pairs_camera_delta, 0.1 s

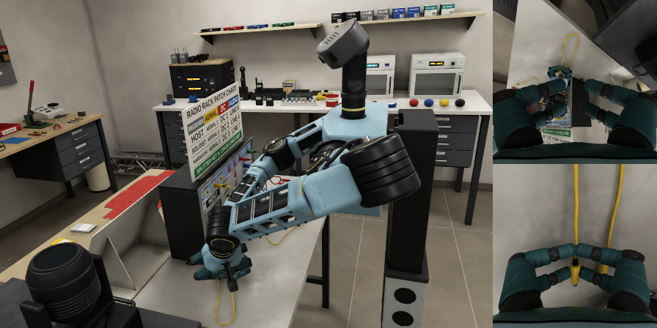R -43 373 1204, 8 92 38, -100 9 0, 0, tips 19 -5 108, 19 6 108, -19 12 108, -19 -12 107. L -62 250 880, -10 58 81, -95 18 -25, 21, tips 19 18 109, 19 -19 109, -19 -19 109, -19 19 109. Base. Camera 1607, -8 -92 -38

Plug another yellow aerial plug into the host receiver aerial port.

R: position x=+22 y=-22 z=-15 rotation rx=-0.3 ry=-4.1 rz=-1.8 grip=+1 thumb thumb_x=+0 thumb_y=+6 thumb_z=-5 index index_x=+0 index_y=-11 index_z=-9 middle middle_x=+0 middle_y=-11 middle_z=-8 ring ring_x=+0 ring_y=+11 ring_z=-8 | L: position x=+0 y=+0 z=+0 grip=-1 thumb thumb_x=+0 thumb_y=+0 thumb_z=+0 index index_x=+0 index_y=+0 index_z=+0 middle middle_x=+0 middle_y=+1 middle_z=+0 ring ring_x=+0 ring_y=+0 ring_z=+0 | base forward=+0 left=+0 turn_left=+0.0
